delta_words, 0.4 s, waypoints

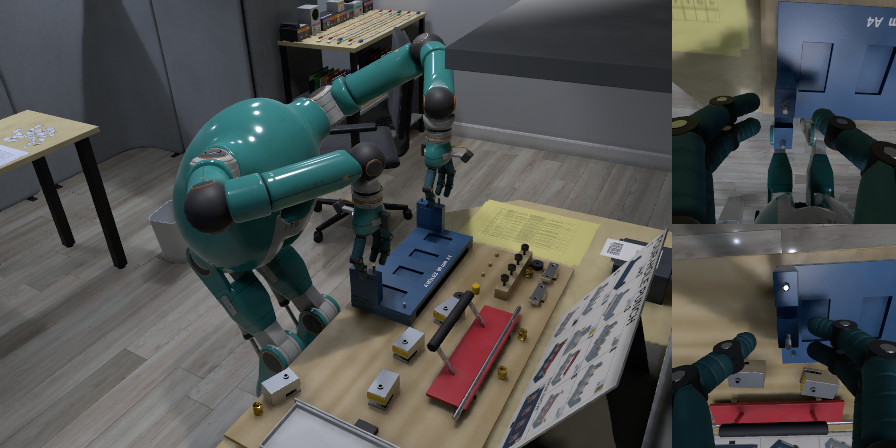R 21 713 1012, 0 100 0, 55 0 84, 42, tips 0 -32 146, 12 27 147, -12 27 147. L 198 710 1281, 0 100 0, -55 0 -83, 43, tips 0 32 145, 12 -27 146, -12 -27 146. Base. Camera 852, -4 52 86, 100 7 0

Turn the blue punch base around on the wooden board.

R right 2 down 10 away 2 tipaway 0 open 1t500502500i500502500m500502500 L down 12 near 1 close 1t500498500i500498500m500498500 B500500500
